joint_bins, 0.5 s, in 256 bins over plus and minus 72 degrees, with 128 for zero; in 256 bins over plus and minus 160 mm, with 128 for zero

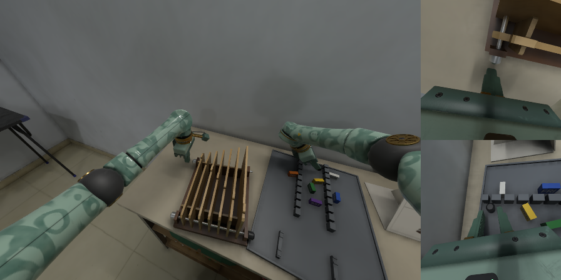R joints 92 30 -118 53 -147 109 -81, 576 -456 821, -15 -70 -70, -98 21 0, 28. L joints 67 7 -49 60 86 -123 -24, 599 103 821, 1 0 -100, -97 23 -1, 0. Torso joints 279. Base. Head 0 42. Camera 174 0 1320, 74 0 -67, 0 -100 0

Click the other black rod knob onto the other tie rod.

126 128 129 126 128 125 128 65 128 128 128 128 128 128 128 0 128 128 128 128 128 128
